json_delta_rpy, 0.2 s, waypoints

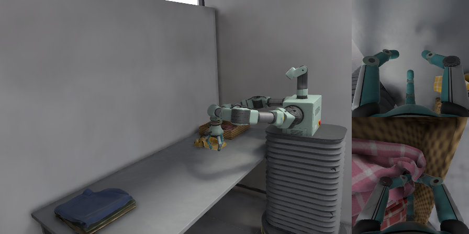R 805 -165 818, 60 -1 -80, 69 -51 52, 35, tips 0 -6 144, 7 10 145, -50 29 146. L 437 391 894, 0 0 -100, 94 34 0, 56, tips 0 36 147, 31 -18 146, -31 -18 147. Base. Camera -352 1747 1492, 61 -75 -24, -78 -61 -8

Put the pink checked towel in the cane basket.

{"right": {"position": {"x": 0.1, "y": 0.2, "z": -0.4}, "rotation": {"roll": 0.0, "pitch": 0.1, "yaw": 0.0}, "grip": 0.38, "thumb": {"thumb_x": 0.0, "thumb_y": -18.0, "thumb_z": 2.0}, "index": {"index_x": 13.1, "index_y": 2.0, "index_z": 1.0}, "middle": {"middle_x": -0.4, "middle_y": 0.1, "middle_z": 0.0}}, "left": {"position": {"x": -0.3, "y": -0.7, "z": -1.0}, "index": {"index_x": 0.0, "index_y": -0.1, "index_z": -0.1}, "middle": {"middle_x": 0.0, "middle_y": 0.0, "middle_z": 0.1}}, "base": {"forward": 0.0, "left": -0.7, "turn_left": 0.0}}
